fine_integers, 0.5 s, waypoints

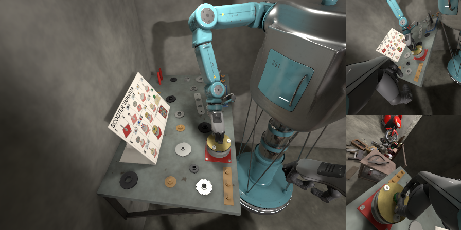R 394 7 103, -1 1 -100, 41 91 0, 7, tips 18 30 107, 18 61 109, 7 44 67. L 373 350 283, 0 0 -100, -42 91 0, 14, tips 17 -27 106, 17 -68 108, 6 -44 74. Base. Camera 692 438 757, -18 -71 -69, -93 35 -12
39423,747,10282,-6572,-30654,-84,691,1796,3032,10705,1784,6079,10869,668,4366,6708,37303,35007,28318,-6799,30642,13,1432,1744,-2656,10647,1712,-6808,10757,623,-4369,7405,0,0,0

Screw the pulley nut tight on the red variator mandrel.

39351,746,10175,-17450,-26105,-189,0,1776,3522,10412,1905,5393,10462,669,4469,6284,37287,35014,28321,-6799,30640,14,1486,1669,-2638,10655,1708,-6786,10748,623,-4391,7394,5,11,1
